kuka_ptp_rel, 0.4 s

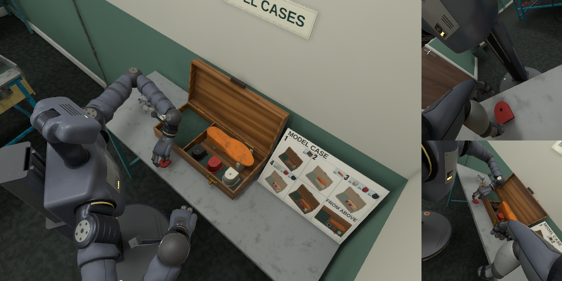R joints 121 91 -85 129 130 -84 -24, 310 -280 271, 0 0 -100, 34 94 0, 76, tips 15 1 125, 21 92 126, 4 93 126, -12 93 122, -27 92 108. L joints 80 56 -89 125 117 -76 -76, 309 149 55, 0 0 -100, 76 65 0, 66, tips 15 -6 125, 24 -87 125, 6 -87 125, -10 -40 66, -21 -39 60. Torso joints 606. Base. Camera 321 -561 1122, 18 56 -81, 95 -30 0

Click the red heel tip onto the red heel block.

L: PTP_REL {A1 -0.85, A2 -0.08, A3 -0.38, A4 -0.35, A5 -0.76, A6 0.31, A7 -0.64}
L: GRIP(65.5)
